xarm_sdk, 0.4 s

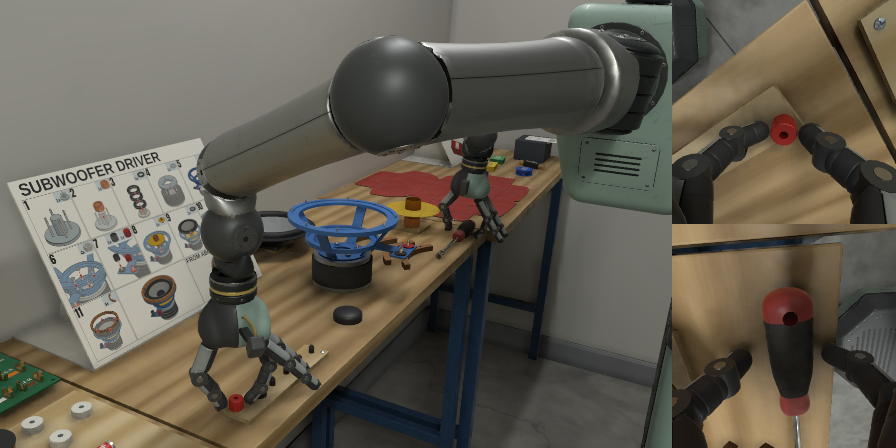R 402 -397 870, 9 -1 -100, -100 1 -9, 52, tips 0 -34 145, 23 98 134, 0 36 146, -23 99 132. L 443 465 878, 0 0 -100, 65 76 0, 22, tips 0 20 145, 23 -103 129, 0 -19 146, -23 -103 129. Base. Camera -15 1076 1380, 43 -84 -32, -88 -47 3
right.set_servo_cartesian([401.8, -397.0, 870.3, -175.0, -0.4, -90.5])
right.set_gripper_position(352)
right.move_thumb(0.0, -33.7, 144.9)
right.move_index(23.0, 97.7, 133.5)
right.move_middle(0.0, 36.2, 146.0)
right.move_ring(-23.0, 99.2, 132.2)
left.set_servo_cartesian([442.9, 464.6, 877.6, 179.9, -0.4, 139.5])
left.set_gripper_position(146)
left.move_thumb(0.0, 20.5, 144.9)
left.move_index(23.0, -103.2, 128.6)
left.move_middle(0.0, -18.9, 146.3)
left.move_ring(-23.0, -102.9, 128.9)
base.move(0.0, 0.0, 0.0)

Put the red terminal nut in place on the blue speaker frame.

right.set_servo_cartesian([401.9, -397.0, 869.7, -174.7, -0.4, -90.5])
right.set_gripper_position(351)
right.move_thumb(0.0, -33.6, 145.0)
right.move_index(23.0, 102.3, 129.0)
right.move_middle(0.0, 36.3, 146.9)
right.move_ring(-23.0, 103.1, 128.3)
left.set_servo_cartesian([442.9, 464.6, 877.7, 179.9, -0.4, 139.5])
left.set_gripper_position(11)
left.move_thumb(0.0, 14.2, 144.9)
left.move_index(23.0, -103.4, 128.9)
left.move_middle(0.0, -13.9, 146.3)
left.move_ring(-23.0, -102.2, 128.6)
base.move(0.1, -0.1, 0.0)
